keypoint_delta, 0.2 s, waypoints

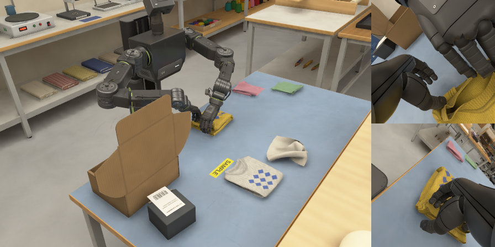R -11 843 1313, 1 100 2, 64 -2 76, 34, tips 12 16 104, 17 62 105, 4 62 105, -11 63 102, -23 65 92. L 65 843 1250, 1 100 1, 65 -2 76, 34, tips 13 -16 105, 18 -62 106, 3 -62 105, -11 -63 102, -23 -65 91. Base. Camera 882, -2 55 84, 100 4 0

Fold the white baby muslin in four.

R500499500496500494502501501t500498500i500501500m500500500l500500500 L499501499502500501496499494t500500500i500500500m500501500r500500500l500500500 B500500500
